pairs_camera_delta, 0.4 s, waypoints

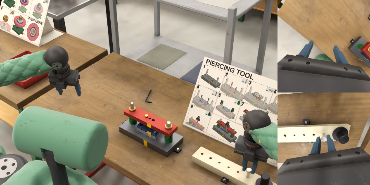R 387 266 1436, 4 81 59, 88 25 -41, 20. L -280 -2 1664, 10 60 79, 98 7 -18, 68. Camera 1149, -4 -81 -59

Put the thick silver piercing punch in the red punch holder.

R: position x=-1 y=-9 z=-7 rotation rx=+0.1 ry=+0.0 rz=+0.0 grip=-12 | L: position x=+0 y=+0 z=+0
